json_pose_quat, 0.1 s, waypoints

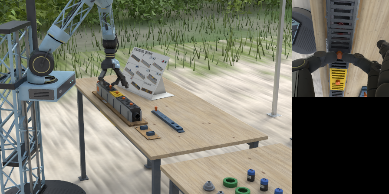R 343 412 104, 0 -4 -100, 85 53 -2, 9, tips 0 -19 158, 30 95 176, 0 13 160, -30 95 176. Base. Camera 989 -2410 925, -14 94 -30, 99 15 0
{"arm": {"position": [0.343, 0.412, 0.104], "rotation": [0.009, 0.486, 0.874, -0.017], "gripper": 0.009, "thumb": [0.000, -0.019, 0.158], "index": [0.030, 0.095, 0.176], "middle": [0.000, 0.013, 0.160], "ring": [-0.030, 0.095, 0.176]}, "base": [0.000, 0.000, 0.000]}

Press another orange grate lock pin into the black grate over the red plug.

{"arm": {"position": [0.343, 0.412, 0.098], "gripper": 0.000, "thumb": [0.000, -0.013, 0.155], "index": [0.030, 0.096, 0.176], "middle": [0.000, 0.005, 0.156], "ring": [-0.030, 0.096, 0.176]}}
